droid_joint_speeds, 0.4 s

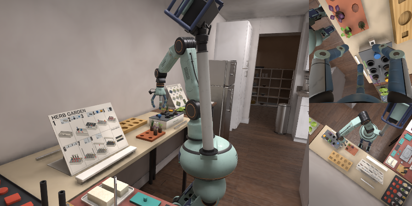R joints 45 6 115 7 53 18, 283 -281 200, 1 -1 -100, 39 -92 1, 65, tips 0 -41 147, 35 20 147, -35 20 146. Torso joints 275. Base. Camera -86 1150 517, 27 -94 -19, -96 -28 3

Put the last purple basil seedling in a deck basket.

[-0.54, -0.31, 0.62, -0.03, -0.36, 0.96, 0.54, 0.000, 0.000, 0.000, 0.000, 0.000, 0.000, 0.000, 0.000, 0.000, 0.000, 0.000, 0.000, 0.000]
